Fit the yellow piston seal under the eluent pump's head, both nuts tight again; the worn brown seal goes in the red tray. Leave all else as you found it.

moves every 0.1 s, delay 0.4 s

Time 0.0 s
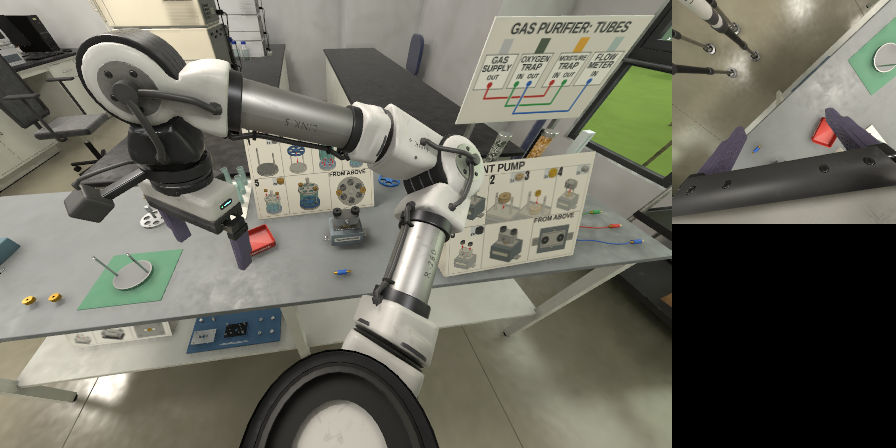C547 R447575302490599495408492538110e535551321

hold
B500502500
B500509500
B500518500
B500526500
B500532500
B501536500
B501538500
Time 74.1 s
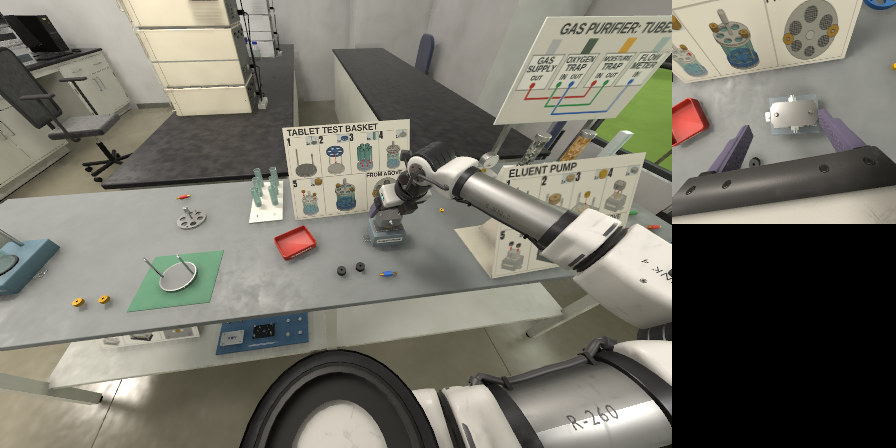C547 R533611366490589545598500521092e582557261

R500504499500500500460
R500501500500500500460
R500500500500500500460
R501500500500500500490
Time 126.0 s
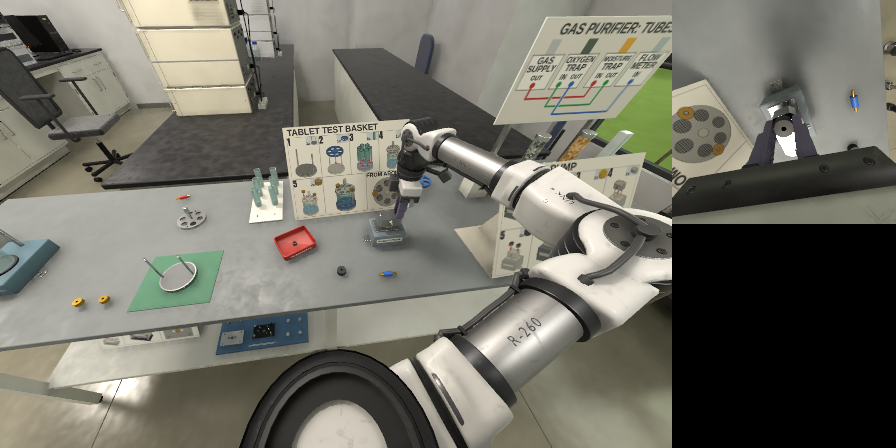C547 R541616370500600500486500401024e573554285

hold
hold
R500499500500500500510
R500499500500500500509
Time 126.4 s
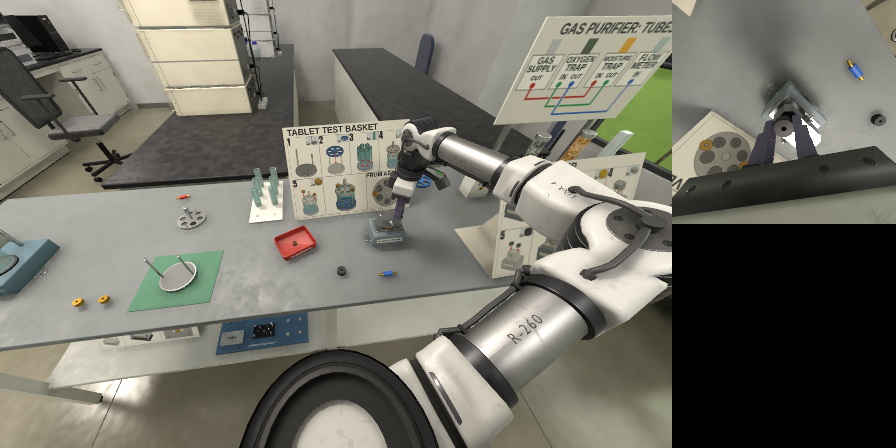C547 R541616370500600500456500410024e572551285

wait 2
R500501500500487500500
R500501500500464500500
R500501500500447500500
R500500500500442500500
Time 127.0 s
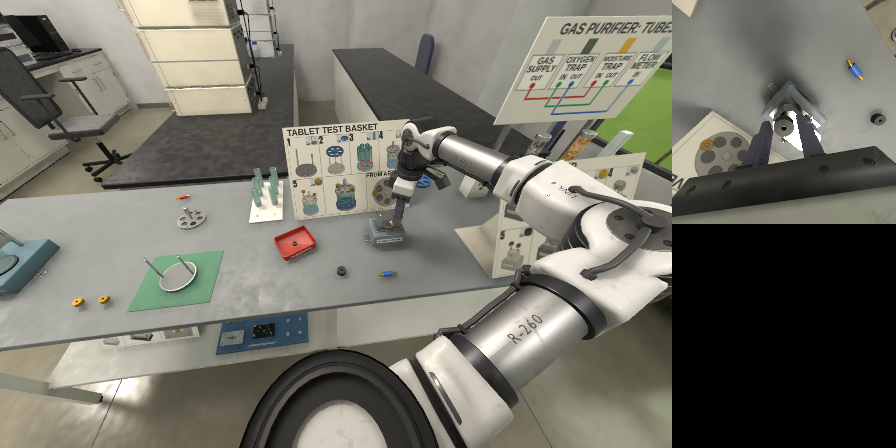C547 R541616370500600500456500410034e572551285

R500500500500441500500
R501500500500441500500
R500500500500441500500
R500500500500441500500e503513501
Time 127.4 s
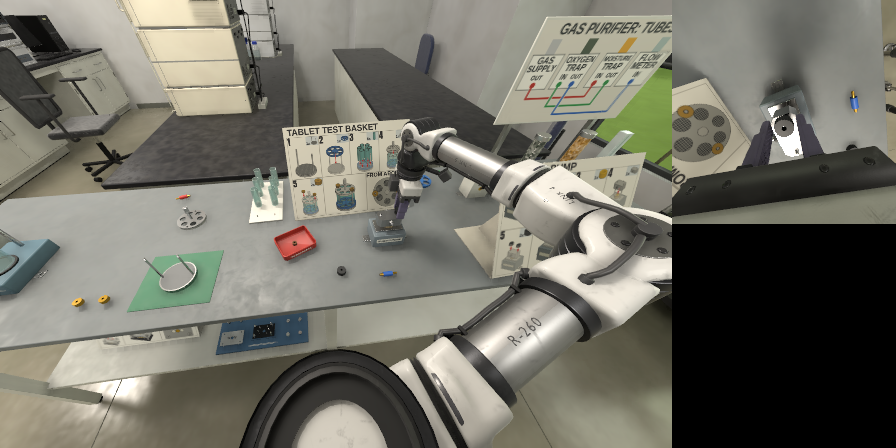C547 R541616370500600500509500400033e573554285

R500500500500441500500
R500500500500441500500
R500500500500440500500
R500500500501440500500
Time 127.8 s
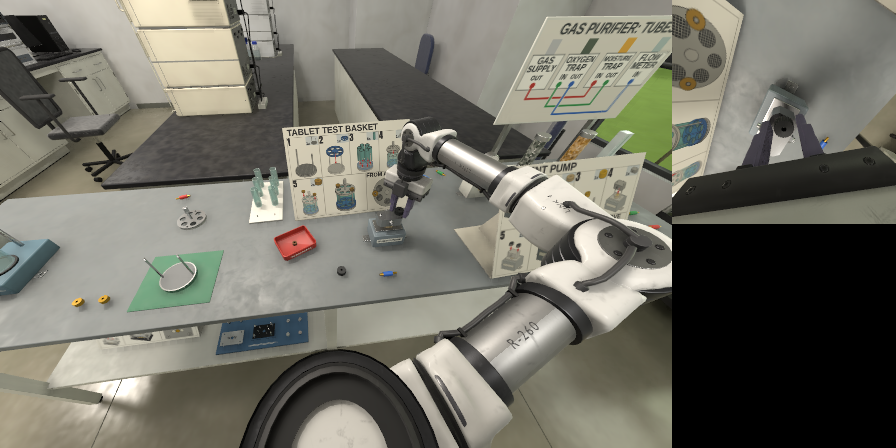C547 R541616370500600500581500441033e574559285

R500501500500441500500
R500500500500441500500
R500500500500441500500
R500500500500441500500
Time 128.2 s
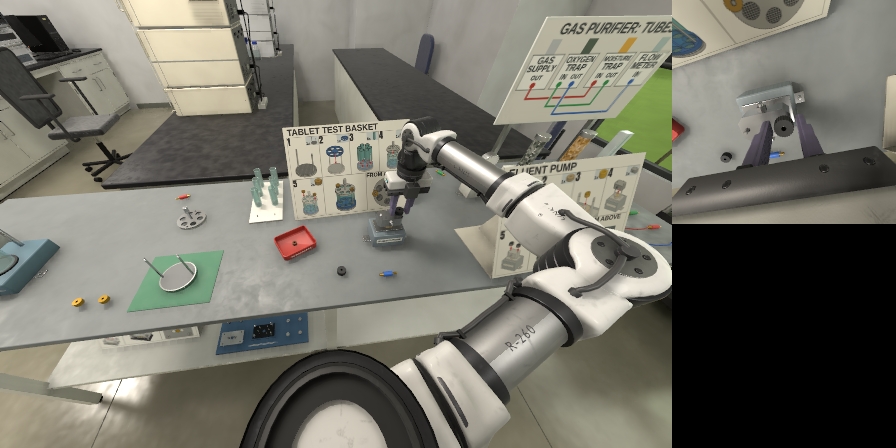C547 R541616370501600500597500524033e575563286

R500500500500441500500
R500500500500441500500
R500500500500441500500
R500501500500441500500e500510503
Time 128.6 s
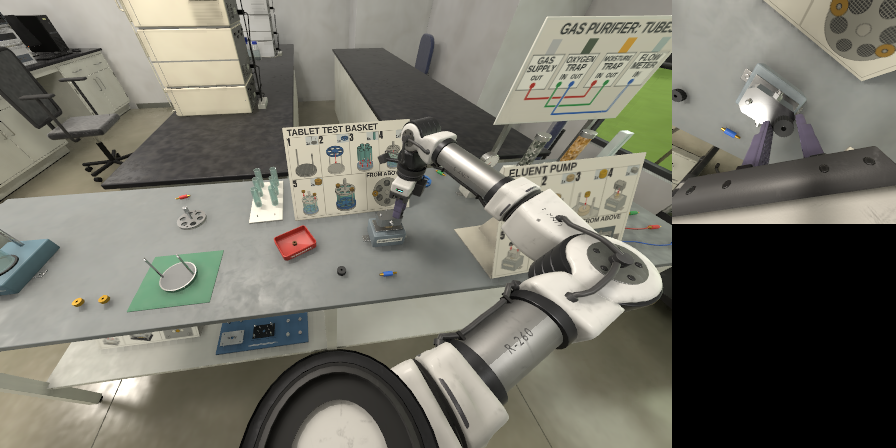C547 R541616370500600500546500589033e576566286

R500501500500440500500
R500500500500440500500
R500500500500441500500
R500500500500441500500
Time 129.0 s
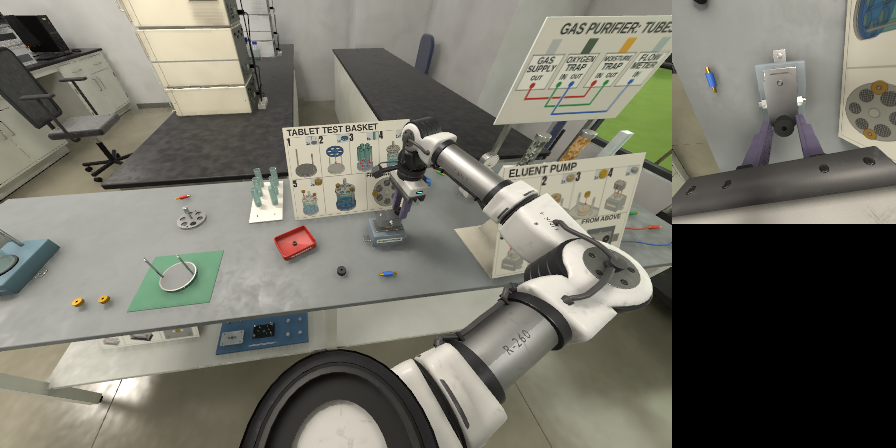C547 R541616370500600500463500593033e576569286

R500500500500454500467
R500500500500476500500
hold
hold
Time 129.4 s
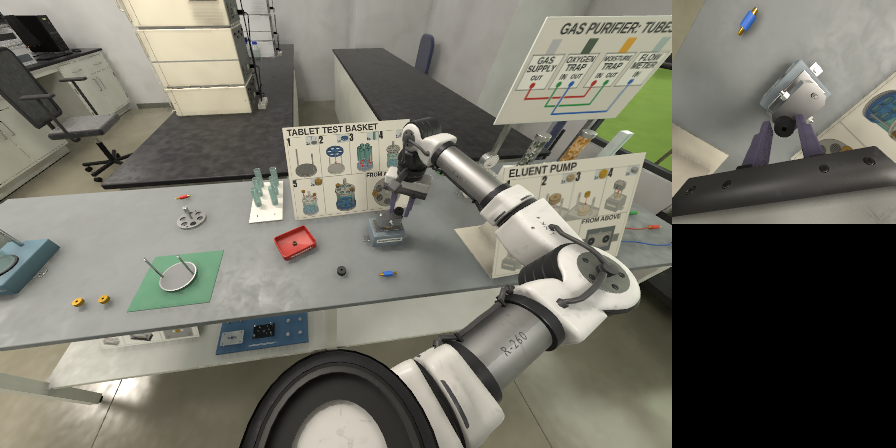C547 R541616370500600500405500532033e576572287

hold
hold
R500500500500513500500
R500500500500536500500
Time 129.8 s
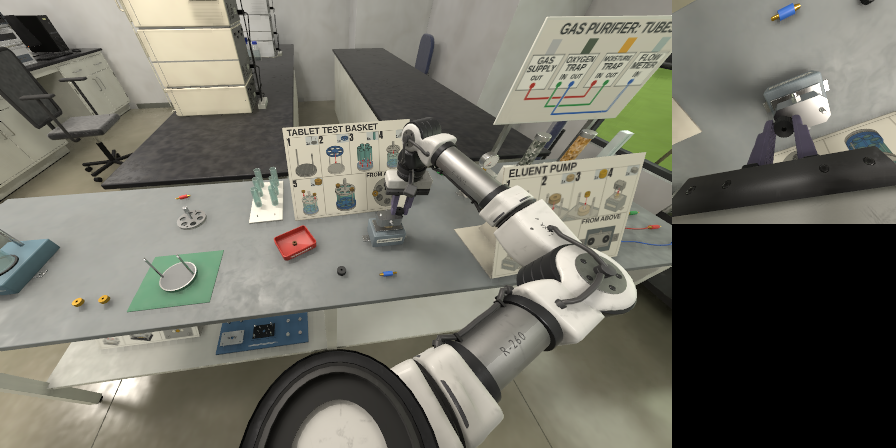C547 R541616370500600500400500501024e576573287

R500500500500553500500
R500500500499559500500
R500500500499559500500
R500500500499559500500e500497499
R500500500499559500500
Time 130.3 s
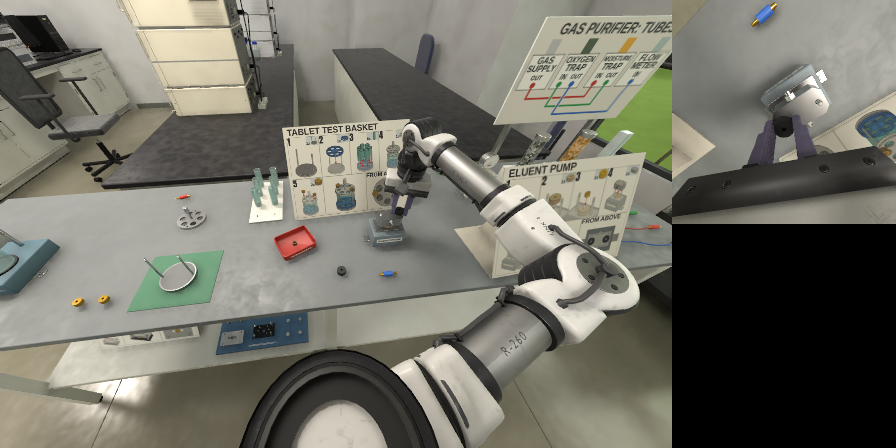C547 R541616370500600500406500533024e576572287

R500500500499559500500
R500500500499559500500
R500500500499560500500
R500500500499560500500
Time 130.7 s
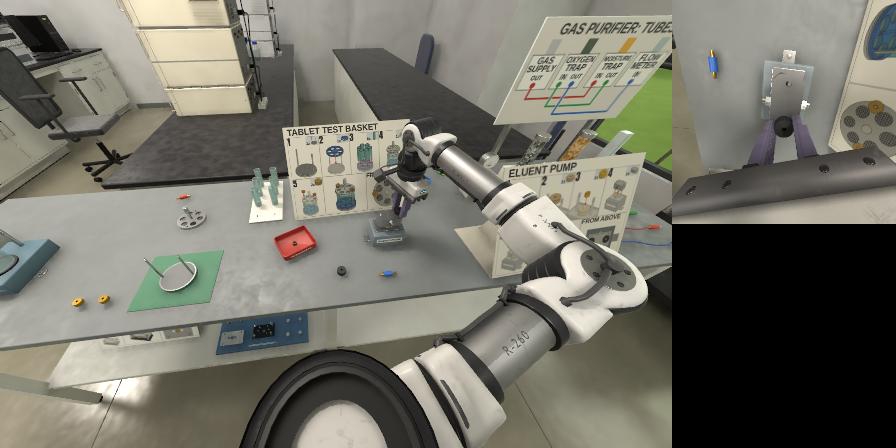C547 R541616370500600500464499593024e576570287

R500500500499559500500
R500500500499559500500
R500500500499559500500
R500499500500559500500
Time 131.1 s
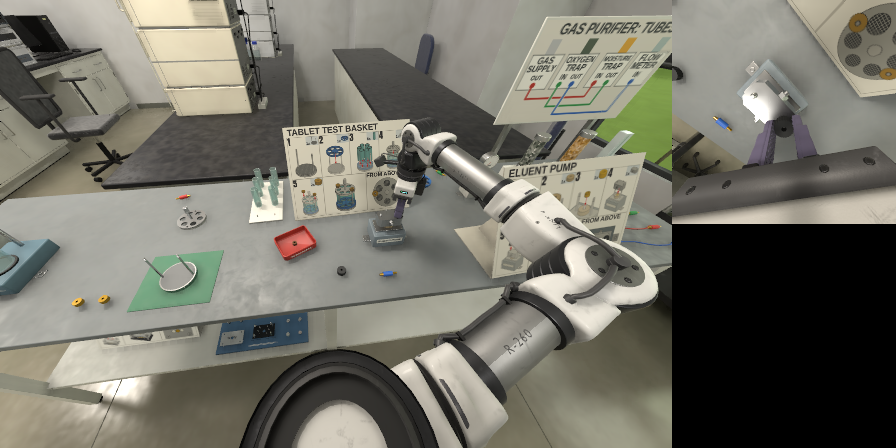C547 R541617370500600500547499588024e576568286

R500499500500559500500e499495500
R500499500500560501500
R500499500500560501500
R500499500500559501500
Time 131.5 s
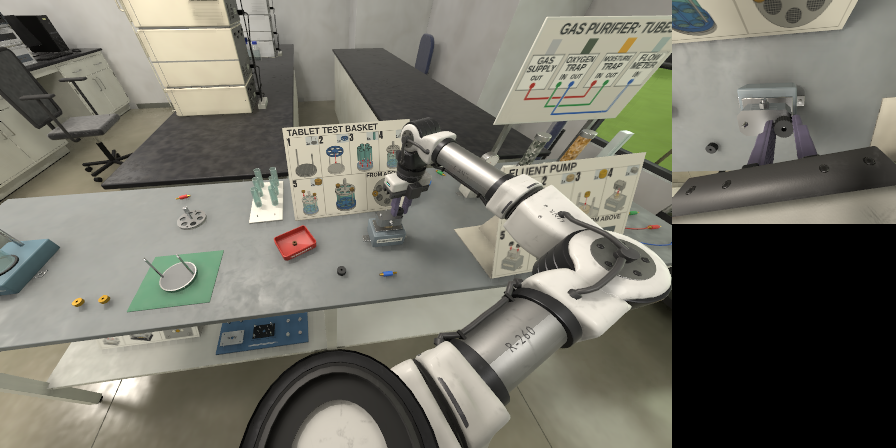C547 R541617370500600500597500522024e575564286

R500499500500559501500
R500499500500559500500
R500499500500559500500
R500499500500559500500
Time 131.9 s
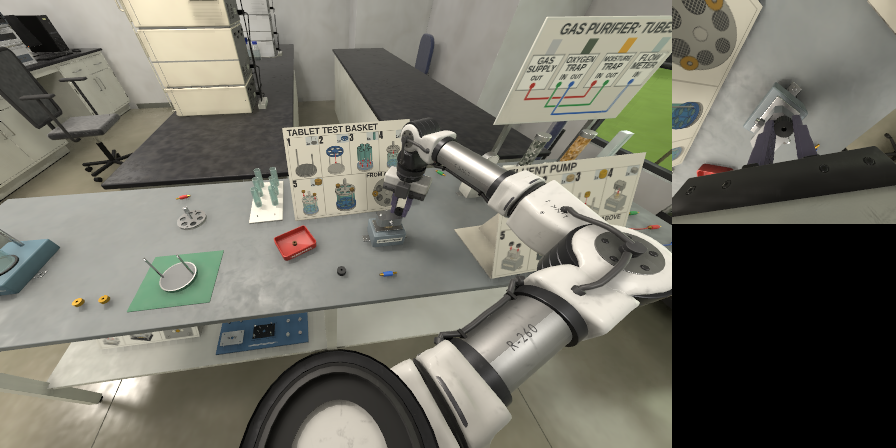C547 R541617370500600500580500440024e575561285

R500499500500559500500
R500499500500547500500
R500499500500524500500
hold
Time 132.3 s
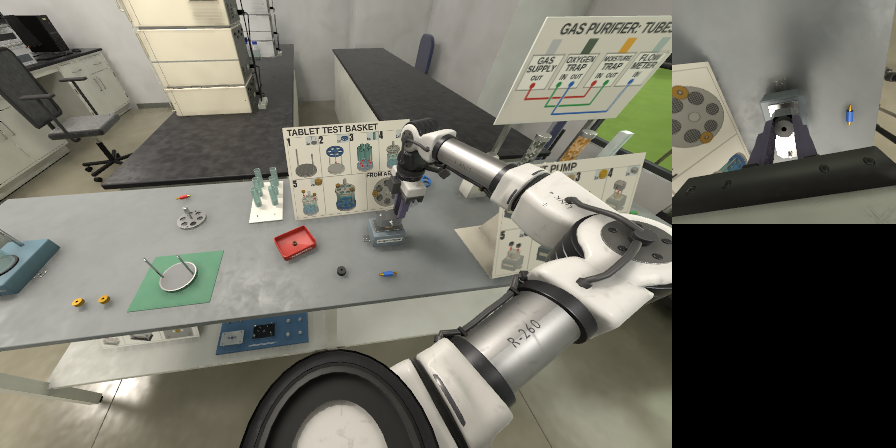C547 R541617369500600500508500400024e574556285

hold
R500499500500500500510
R500499500500500500509
hold
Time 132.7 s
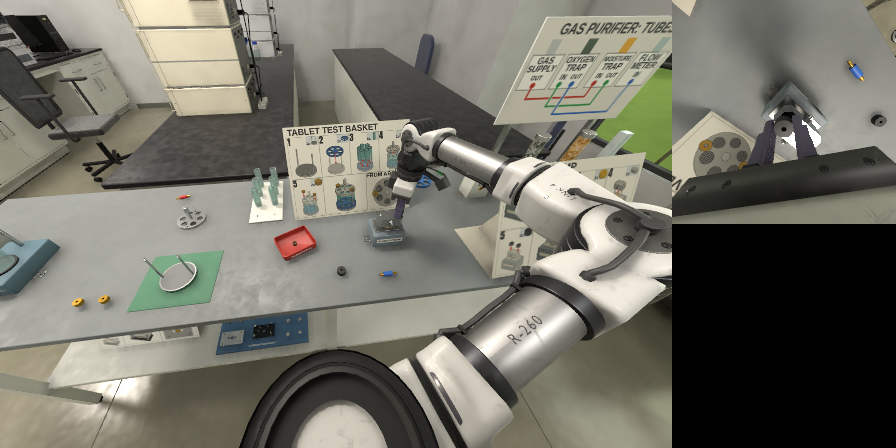C547 R541617369500600500456500410024e572552285

hold
R500500500500496500500
R500500500500476500500
R500500500500454500500
R500500500500443500500
R500501500500441500500
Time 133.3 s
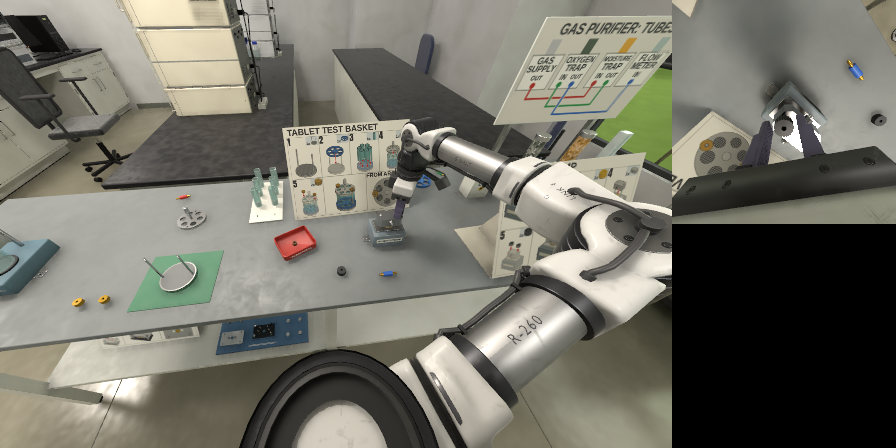C547 R541617370500600500456500410033e572552285

R500501500500441500500
R500500500500441500500
R501500500500441500500e503514501
R500500500500441500500
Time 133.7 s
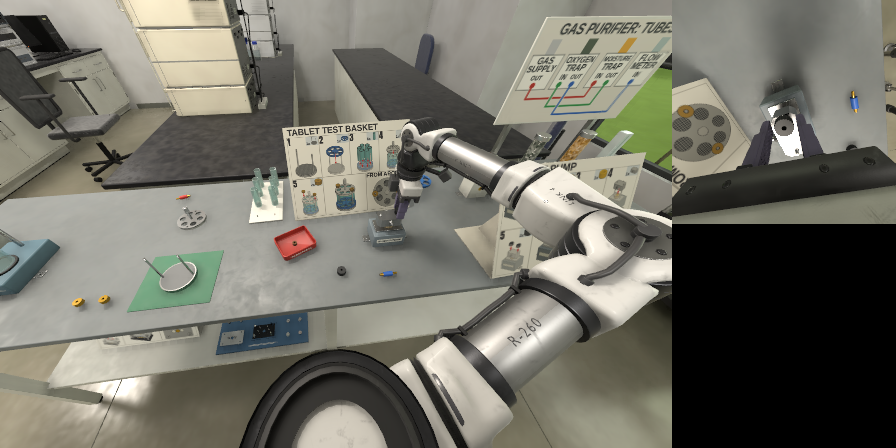C547 R541616370500600500509500400033e573555285

R500501500500441500500
R499500500500441500500
R500500500500441500500
R500500500500441500500
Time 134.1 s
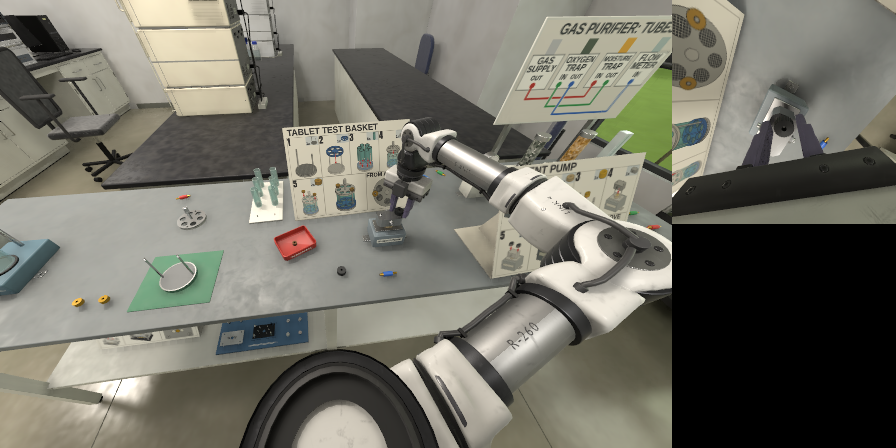C547 R541616370500600500581500442033e575560285

R500500500500441500500
R500500500500440500500
R500500500500440500500
R500500500500441501500
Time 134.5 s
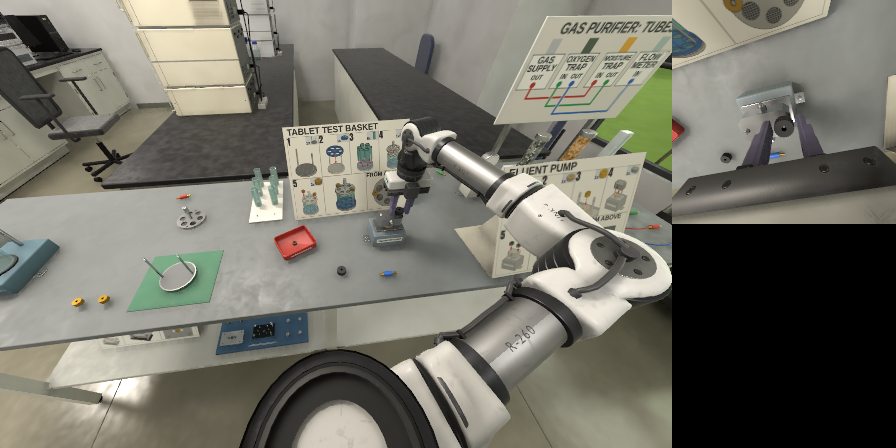C547 R541616370500600500597500523033e575564286

R500500500500441501500
R500500500500441500500
R500501500501441500500
R500500500500441500500
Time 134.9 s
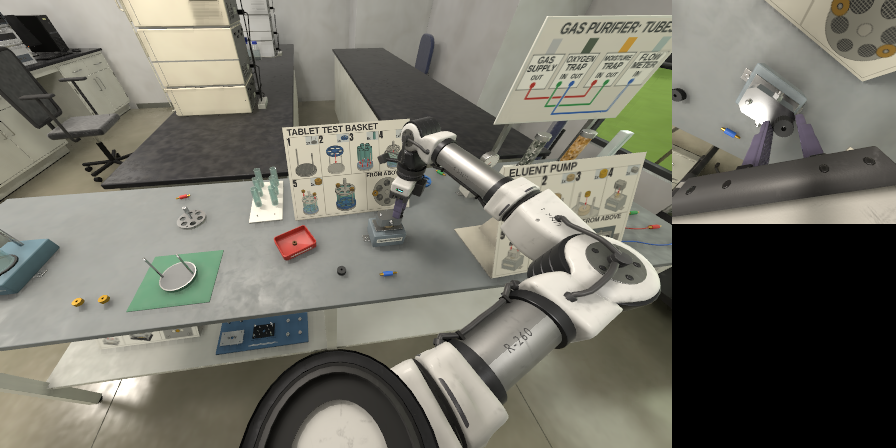C547 R541616370500600500545500589033e576567286

R501500500500441500500
R500500500500441500500
R500500500500441500500
R500500500500444500467
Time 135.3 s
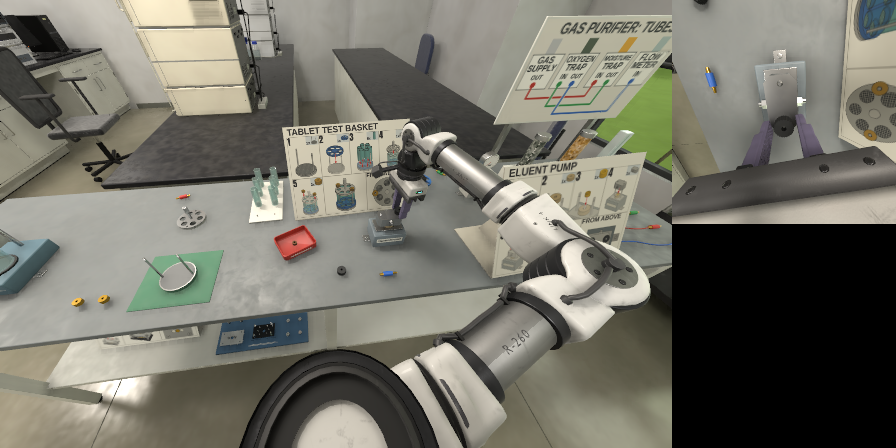C547 R541616370500600500462500593033e576570287

R500500500500464500500
hold
R500500500
hold
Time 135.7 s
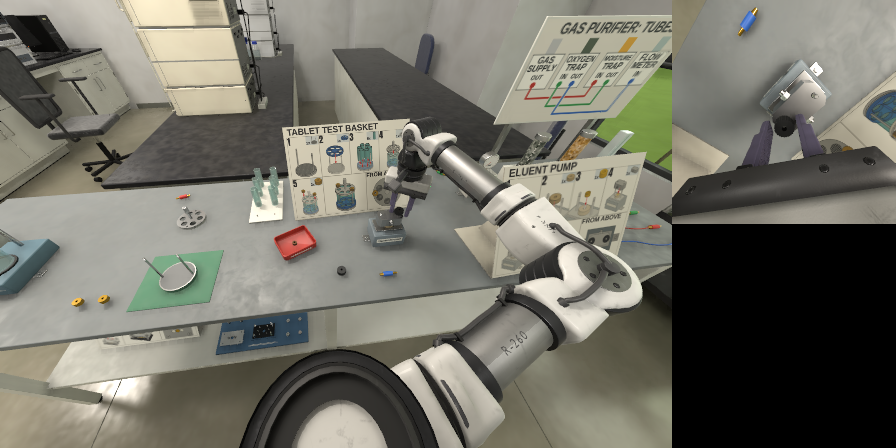C547 R541616370500600500405500532033e576572287

hold
R500500500500504500500
R500500500500524500500e500503501
R500500500500545500500
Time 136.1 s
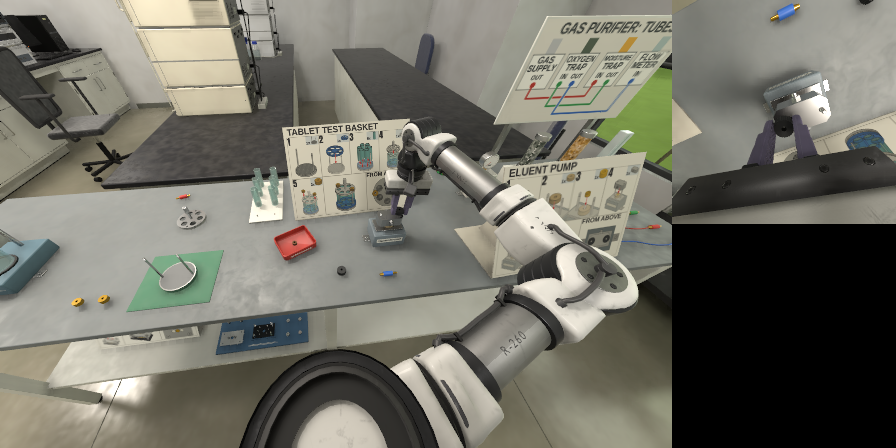C547 R541616370500600500400500501024e576572287

R500500500500557500500
R500500500500559500500
R500500500500559500500
R500500500500559500500
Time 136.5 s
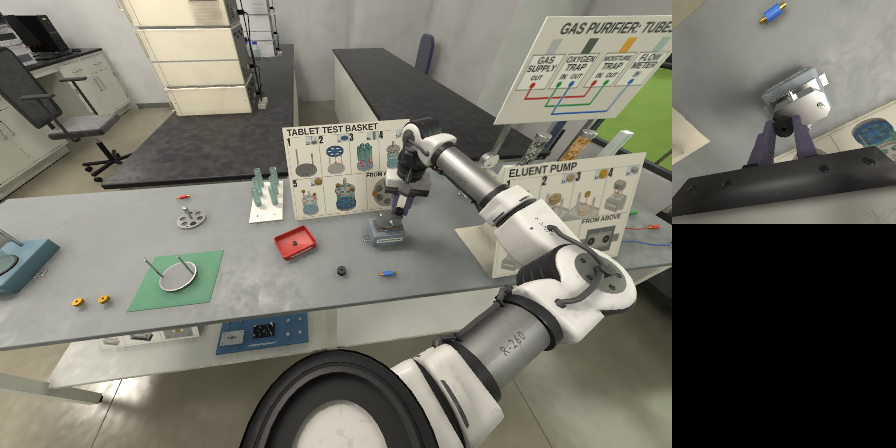C547 R541617370500600500403500524024e576573287

R500500500499559500500
R500500500499559500500
R500500500499559500500
R500500500499560500500
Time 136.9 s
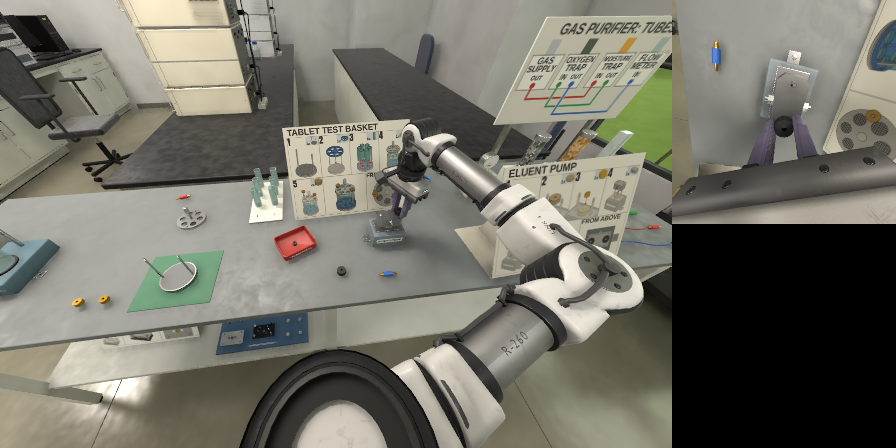C547 R541617370500600500454500589024e576572287

R500500500499560500500
R500500500499559500500
R500500500500559500500
R500500500500559500500
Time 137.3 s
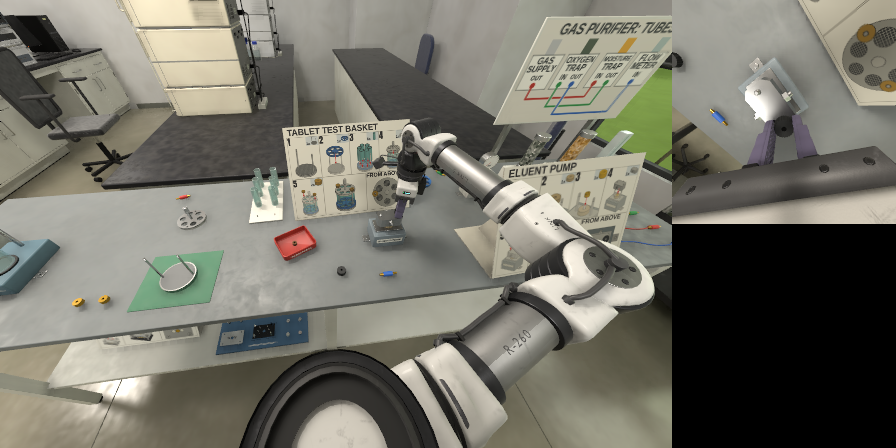C547 R541617370500600500537500593024e576569286

R500500500500559500500
R500500500500559500500
R500500500500560500500e499494499
R500500500500560500500
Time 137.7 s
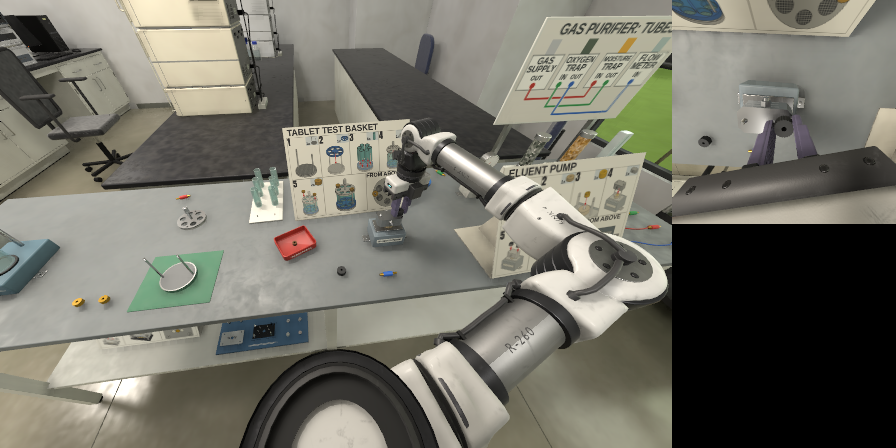C547 R541617370500600500595500533024e576565286

R500500500500559500500
R500500500500559500500
R500500500500559500500
R500500500500559500500
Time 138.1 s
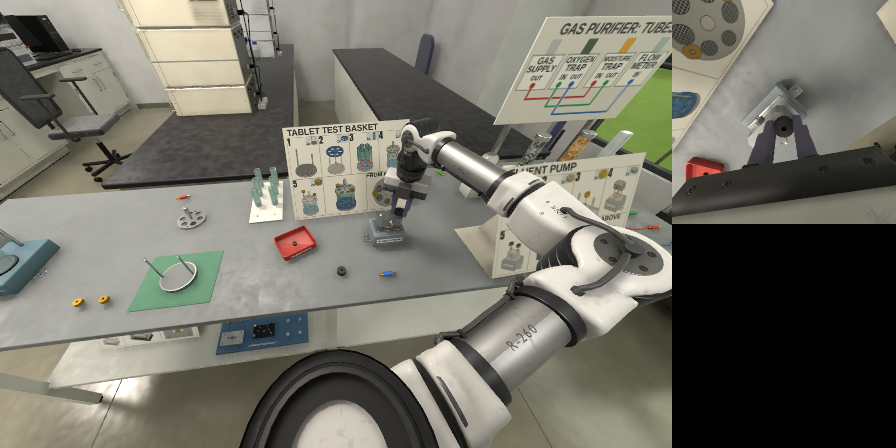C547 R541617370500600500586500449024e575562286

R500500500500559500500
R500500500500556500500
R500500500500536500500
R500499500500514500500
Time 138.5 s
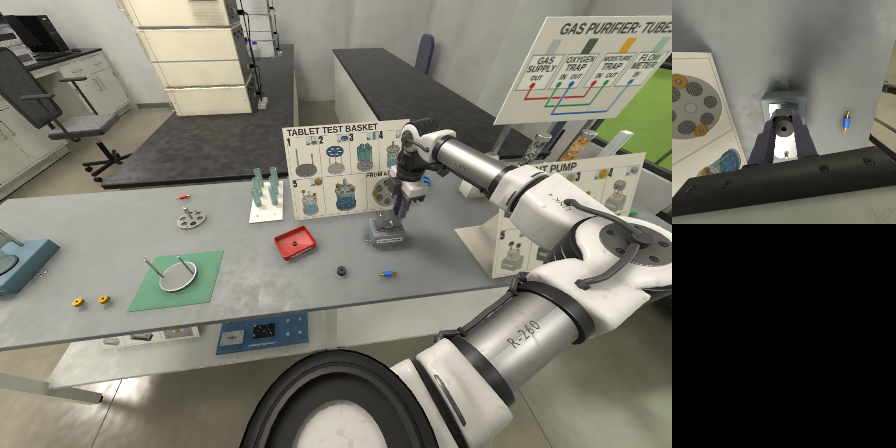C547 R541617370500600500518500402024e574558285

R500499500500503500500
hold
R500499500500501500518
hold
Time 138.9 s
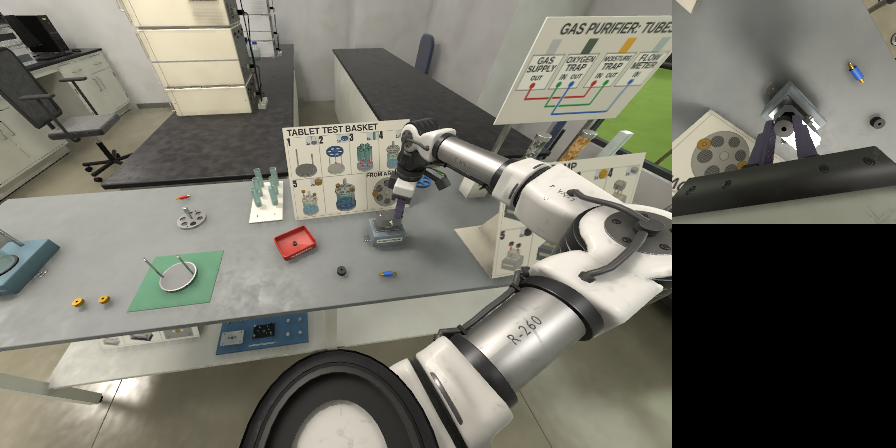C547 R541617370500600500457500410024e573553285

hold
hold
R500500500
hold
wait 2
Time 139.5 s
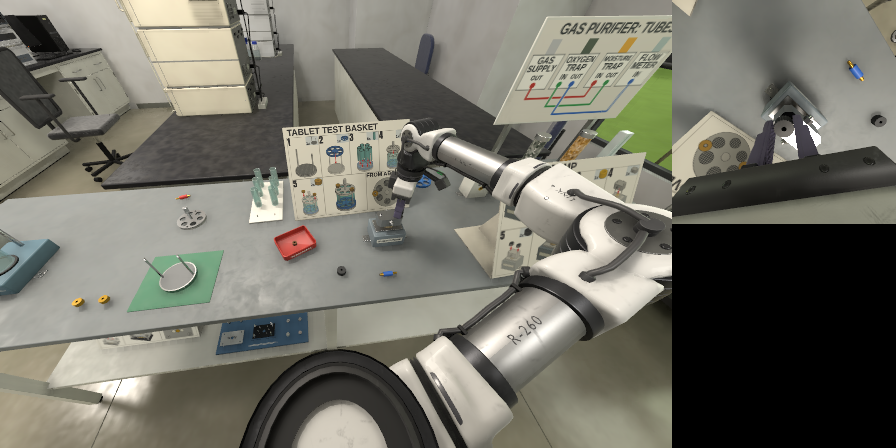C547 R541617369500600500456500410033e573553285

hold
hold
R500501500
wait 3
R500492500500495500500
R499483499500488500500
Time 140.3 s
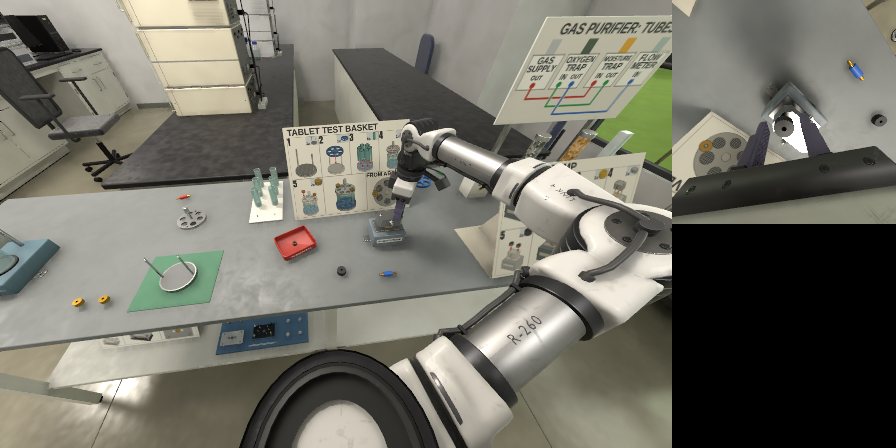C547 R541617370500600500456500410042e573553285

R493477494500475500500
R484479487500463500500
R472488477500456500500e506503490
R463498469500453500500
R459503466500451500500
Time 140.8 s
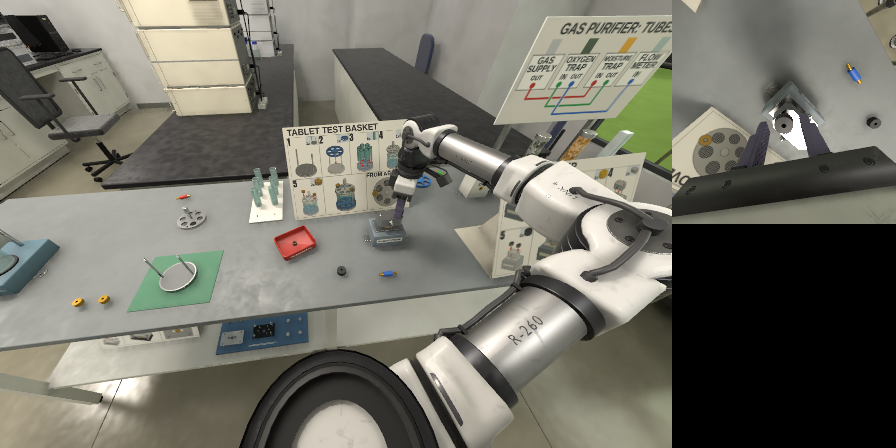C547 R541614369500600500463500407042e572552284

R458503465500451500500
R458503465500451501500
R458504465499451500500
R460507467499451500500
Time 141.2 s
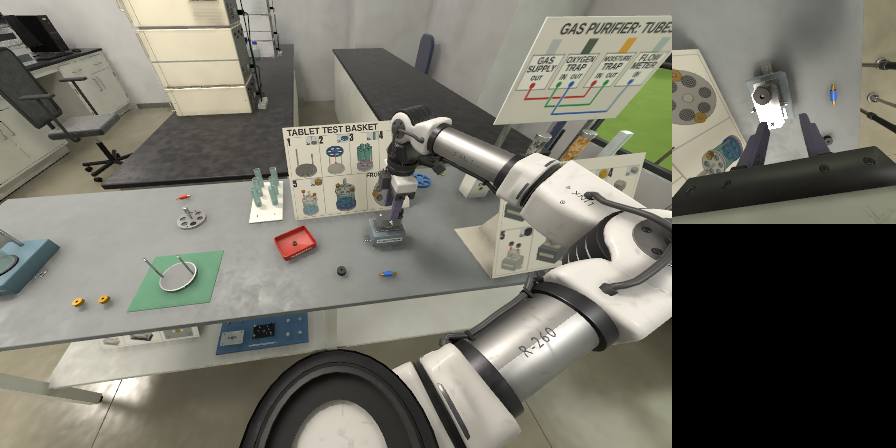C547 R530608361500600500522500403042e574552281

R463512470500450500500e501519511
R471521476500450501500
R479530482499450500500
R487539490499453500500
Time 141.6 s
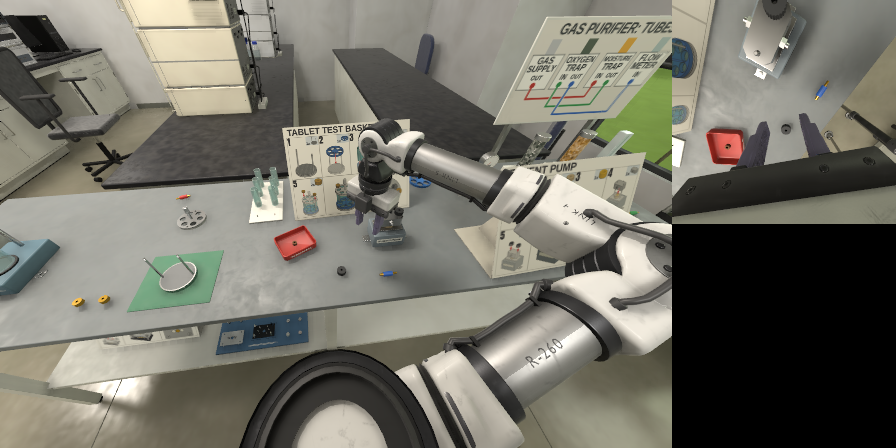C547 R513610346501600500581500441042e575555280

R494542496500457500500
R498534499500468500500
R500523499500479500500
R500511499500489500500
